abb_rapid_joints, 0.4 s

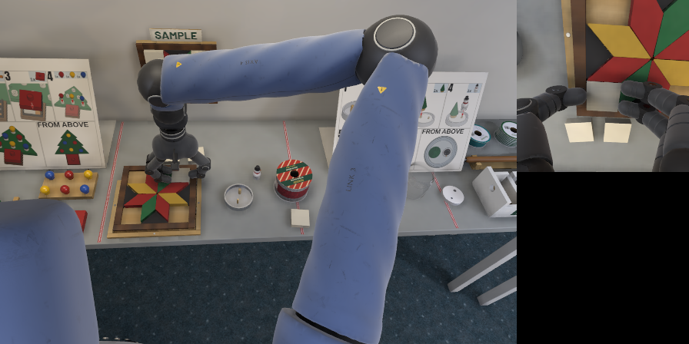R joints 115 8 -109 111 -66 17 86, 612 131 30, 0 0 -100, -30 95 0, 43, tips 0 -33 159, 15 33 161, -15 33 161. Torso joints 505. Base. Camera 78 -155 859, 59 8 -80, 23 -97 7
MoveAbsJ [115.2,7.6,-109.4,111.5,-66.1,17.4,85.9], vmax, fine, tool0;
g_MoveTo 43.3;
Set_thumb [0.0,-33.2,159.1];
Set_index [15.2,32.7,160.7];
Set_middle [-15.2,32.7,160.6];
Set_torso [505.0];
Set_base [0.0,0.0,0.0];

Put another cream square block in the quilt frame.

MoveAbsJ [115.7,7.7,-109.0,111.4,-66.5,18.0,85.8], vmax, fine, tool0;
g_MoveTo 46.3;
Set_thumb [0.0,-34.4,159.1];
Set_index [15.2,33.9,159.8];
Set_middle [-15.2,33.9,159.7];
